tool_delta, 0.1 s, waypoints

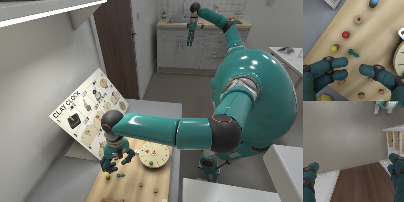R 312 382 1286, 0 100 0, -37 0 -93, 126, tips 0 -75 146, 12 74 147, -12 74 147. L -141 563 324, -7 100 -4, 87 8 48, 18, tips 0 18 129, 12 -17 131, -12 -17 131. Base. Camera 645, -2 61 80, 100 3 0

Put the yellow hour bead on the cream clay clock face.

R500500500 L510460503501500500499t500501500i500501500m500501500 B500500500
